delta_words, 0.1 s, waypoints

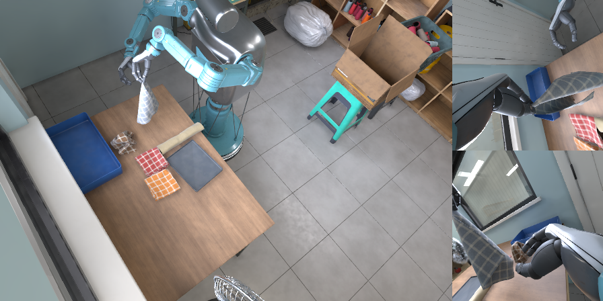R -310 1340 1128, 57 28 -77, -79 -8 -61, 28, tips 15 25 124, 22 69 126, 4 68 126. L -222 1135 966, 5 80 -60, 97 -19 -17, 0, tips 13 -42 125, 17 -52 126, 4 -49 124. Base. Camera 1505, 12 87 48, 99 -13 0

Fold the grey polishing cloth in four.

R right 0 tipaway 0 close 1t500501500m500500500 L up 1 tipaway 0t504476491i502515494m501505497 B501500500
